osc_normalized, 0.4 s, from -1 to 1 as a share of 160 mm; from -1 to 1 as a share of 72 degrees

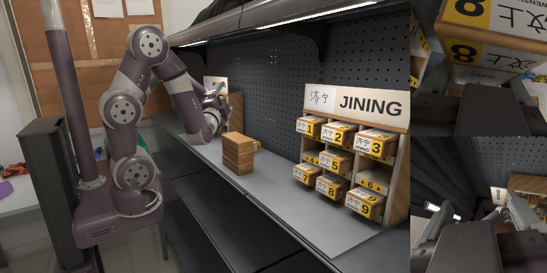R 425 -48 291, 73 60 33, 37 5 -93, 91. L 490 423 68, -4 56 -83, -100 -7 0, 80. Base. Camera 15 -787 423, 38 87 -31, 91 -42 -6

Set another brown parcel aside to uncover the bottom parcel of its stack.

[0.000, 0.000, 0.000, 0.000, 0.000, 0.000, -0.94, -0.001, 0.009, -0.017, -0.001, 0.001, -0.003, -0.70, 0.000, 0.000, 0.000]
